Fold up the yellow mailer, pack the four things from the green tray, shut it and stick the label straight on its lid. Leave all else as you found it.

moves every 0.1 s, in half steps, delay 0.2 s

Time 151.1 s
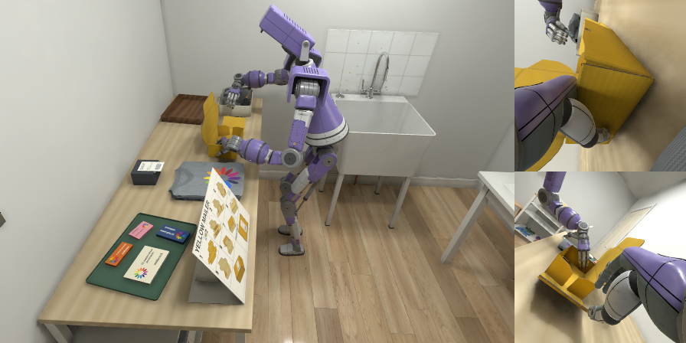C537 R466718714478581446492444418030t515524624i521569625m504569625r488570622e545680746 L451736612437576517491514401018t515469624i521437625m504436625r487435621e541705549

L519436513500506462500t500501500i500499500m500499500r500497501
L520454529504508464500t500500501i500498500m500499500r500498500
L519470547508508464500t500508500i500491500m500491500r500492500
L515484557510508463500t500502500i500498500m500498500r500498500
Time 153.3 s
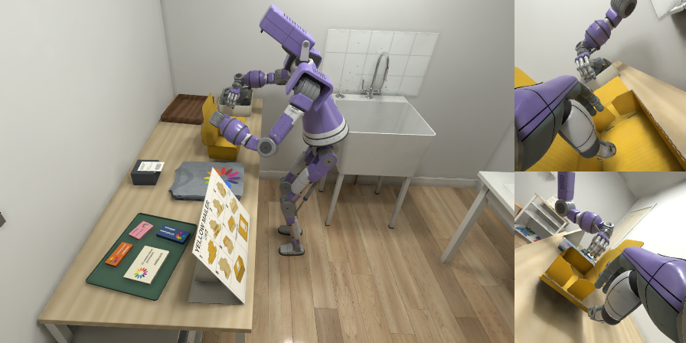C537 R466719714477582447492444417030t515524624i521569625m504569625r488570622e547681746 L462718637503594534491534407056t515489624i521418625m504418625r487417622e516700566

R512560503508506502500 L518520613510504499500e493510562
R506556494506502500500 L518526605510504499500e484498543
R499548490 L515536591508502500500e486496533
R500528492 L509554564e498502532
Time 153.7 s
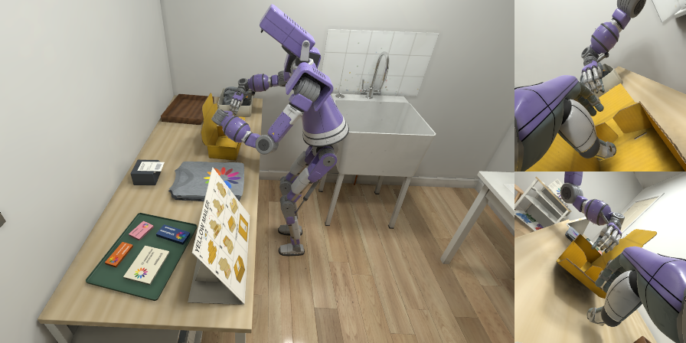C537 R470732716473585454488450414039t515520624i521574625m504574625r488574622e551684745 L466722661505591540488541409056t515489624i521418625m504418625r487417622e514702578

L506566534e510508528
L502568506502500500500
L499556486
R500502498 L494534466
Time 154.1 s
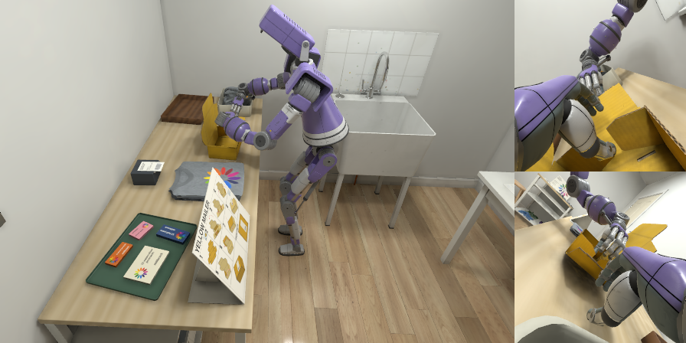C537 R470737715473585455488451414039t515520624i521574625m504574625r488575622e550686744 L468733672506590543487543411056t515489624i521418625m504418625r487417622e515703584

L491514450
R500500500 L491504442
L493504446
L496506464
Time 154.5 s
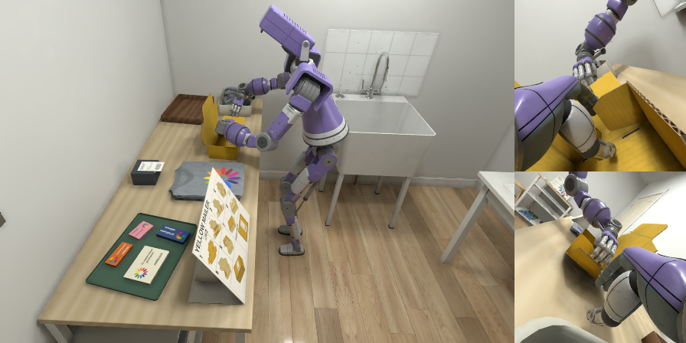C537 R470738714473585455488451414039t515520624i521574625m504574625r488575622e550686744 L467740665506590543487544411056t515489624i521418625m504418625r487417622e516704579

L499510486
L500512498
L500510500
L500506498
